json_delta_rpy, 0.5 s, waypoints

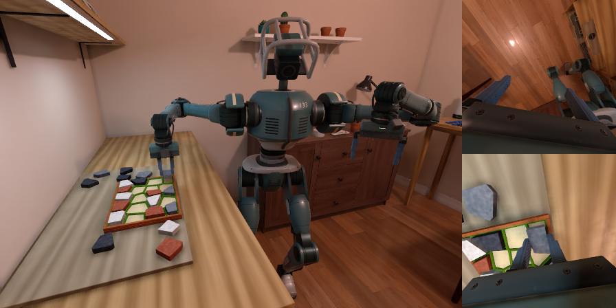R 147 -499 66, -1 -1 -100, -24 97 -1, 33. L 357 223 186, -1 0 -100, -50 -87 1, 110. Base. Camera 1005 -291 462, -93 6 -36, 7 100 -1

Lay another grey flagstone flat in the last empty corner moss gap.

{"right": {"position": {"x": 0.2, "y": -0.4, "z": -5.9}, "rotation": {"roll": 0.0, "pitch": 0.1, "yaw": 0.1}, "grip": 0.23}, "left": {"position": {"x": 0.1, "y": -0.3, "z": 0.1}}, "base": {"forward": 0.1, "left": -0.1, "turn_left": 0.0}}
